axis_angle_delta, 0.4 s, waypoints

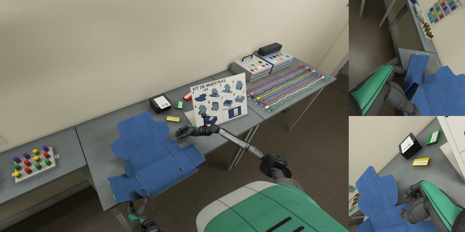R 646 -195 875, 9 96 -27, 88 -21 -44, 28, tips 15 26 124, 21 68 125, 4 68 125, -12 69 122, -27 71 109. L 447 152 854, 84 -51 -21, -35 -79 50, 96, tips 16 12 123, 21 -106 124, 4 -106 126, -13 -107 122, -28 -102 103. Base. Camera 114 196 1752, 57 -38 -73, -53 -85 3

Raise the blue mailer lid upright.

right position: 3.3 2.6 -1.8; rotation: 0.53 0.51 -0.68 13.5; gripper: 2.8; thumb: 0.0 0.0 0.0; index: 0.0 0.0 0.0; middle: 0.0 -0.1 0.0; ring: 0.0 -0.1 0.0; little: 0.0 0.0 0.0
left position: 0.0 0.0 0.0; rotation: -0.55 -0.83 -0.09 0.1; gripper: 9.6; thumb: 0.0 0.0 0.0; index: 0.0 0.0 0.0; middle: 0.0 0.0 0.0; ring: 0.0 0.1 0.0; little: 0.0 -0.2 -0.1
base: 0.0 0.0 0.0
